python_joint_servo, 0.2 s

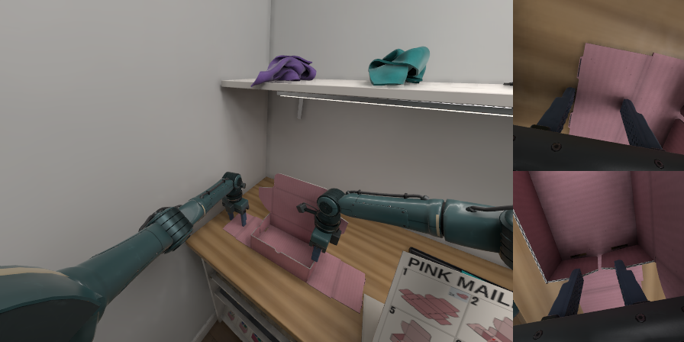R joints 90 12 -116 74 99 -66 -15, 508 -48 79, -1 0 -100, 96 -26 -1, 43. L joints 57 18 -39 35 45 -85 -10, 602 285 15, -1 -6 -100, -26 -96 6, 62. Torso joints 500. Base. Head 19 31. Camera 111 29 592, 81 28 -51, 32 -95 0
right.servo_j([1.577, 0.211, -2.020, 1.287, 1.721, -1.146, -0.264])
right.gripper.move(0.043)
left.servo_j([1.002, 0.314, -0.687, 0.612, 0.791, -1.477, -0.180])
left.gripper.move(0.062)
torso.move(0.500)
base.move(0.000, 0.000, 0.000)
head.move(0.329, 0.536)

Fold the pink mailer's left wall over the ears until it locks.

right.servo_j([1.557, 0.206, -2.029, 1.270, 1.714, -1.132, -0.273])
right.gripper.move(0.041)
left.servo_j([1.003, 0.316, -0.681, 0.641, 0.798, -1.504, -0.167])
left.gripper.move(0.061)
torso.move(0.499)
